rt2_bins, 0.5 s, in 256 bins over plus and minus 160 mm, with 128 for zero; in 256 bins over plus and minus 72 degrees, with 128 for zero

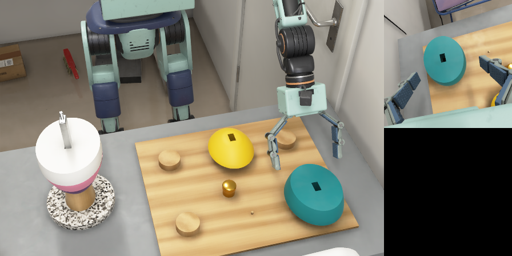R 699 283 107, 56 0 -83, 0 -100 0, 138. Base. Camera 1441 -178 1065, -68 17 -71, 24 97 0

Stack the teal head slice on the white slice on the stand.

0 130 136 124 128 128 128 0 128 128 128
